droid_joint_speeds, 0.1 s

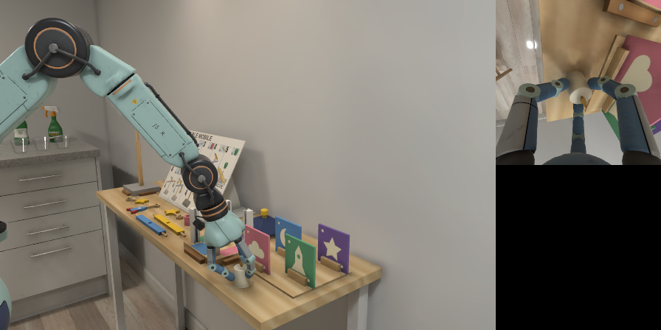R joints -19 33 101 -4 17 -2, 533 200 37, 31 14 -94, 87 37 34, 33, tips 0 -24 146, 22 12 146, -21 12 146. Torso joints 231. Base. Camera 673 -621 462, -14 97 -21, 99 14 -2

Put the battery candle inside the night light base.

[0.00, 0.00, 0.00, 0.00, 0.00, 0.00, 0.89, 0.000, 0.022, -0.015, -0.021, -0.018, -0.016, 0.019, -0.010, -0.016, 0.000, 0.000, 0.000, 0.00]
